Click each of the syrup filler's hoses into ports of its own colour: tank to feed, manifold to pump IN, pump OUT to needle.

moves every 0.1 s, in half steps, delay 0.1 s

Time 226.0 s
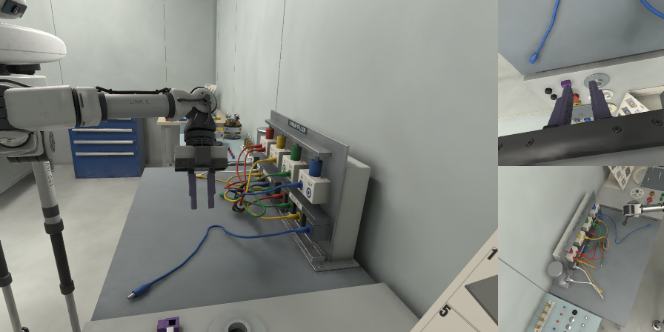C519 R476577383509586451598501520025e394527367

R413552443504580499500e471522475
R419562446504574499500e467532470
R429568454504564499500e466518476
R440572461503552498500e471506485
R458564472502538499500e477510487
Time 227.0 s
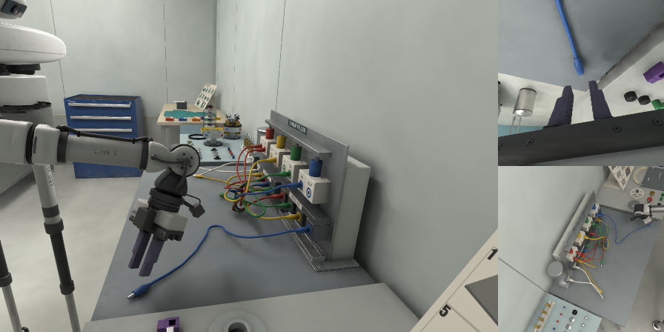C519 R450603366472589464581501442025e382535359

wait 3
R500500500
hold
hold
R500508500502500499500
R501518502
R501532502502502496500
R504540502502502496500
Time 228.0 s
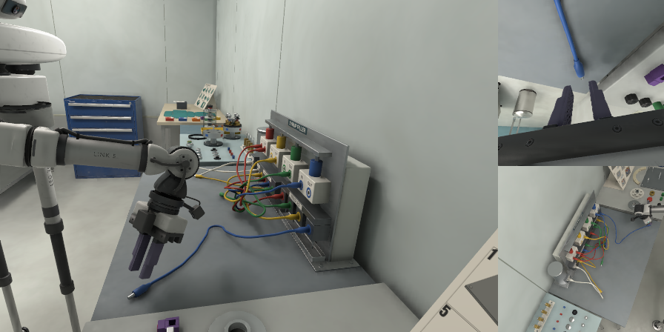C519 R450604366473589464581501442025e382536358

R503538500502500496500
R503532500
R500524500
R500514500
R500506500
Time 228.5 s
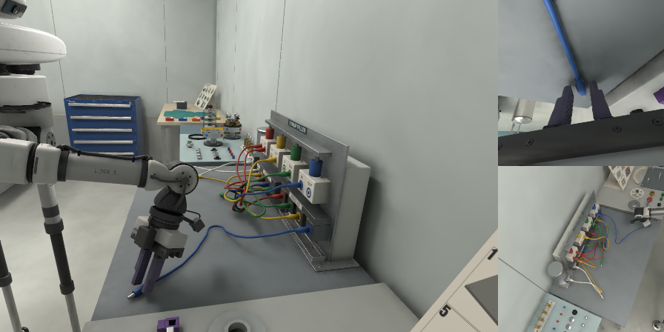C519 R451613366475590465581500442025e382541357

hold
hold
R500500500500500500475
hold
hold
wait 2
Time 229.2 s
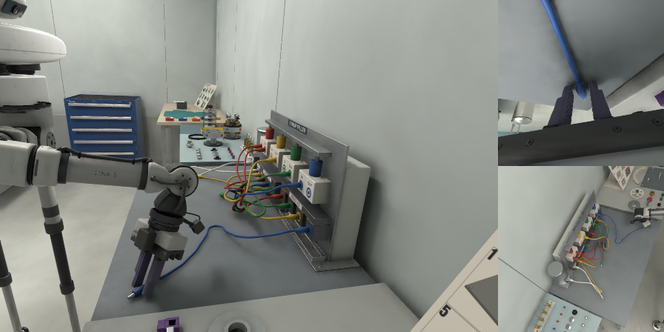C519 R451614366475590465581500442019e382542357

hold
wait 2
R500494500e500490503
R500486500
R502474503500498500500
R505460504500496500500
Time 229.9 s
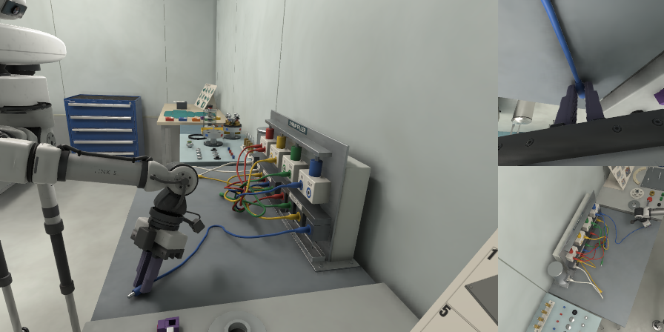C519 R451613366475590465581500442013e382540357

R513442507500488500500
R523428513500478500500e505460514
R535418519500468500500e512454519
R544416524498460501500e517456522
R555422529498450501500e520464523
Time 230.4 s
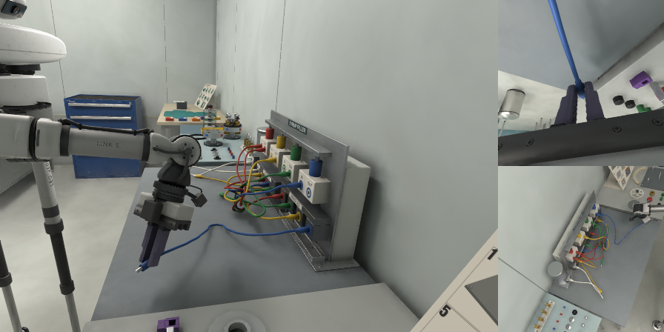C519 R455597369481590462589500454013e383532360

R561432534500442500500e519470521
R564444534500440500500e519478518
R564456534498438501500e519486515
R567468535498438501500e520494513
R567474535500438500500e519498511
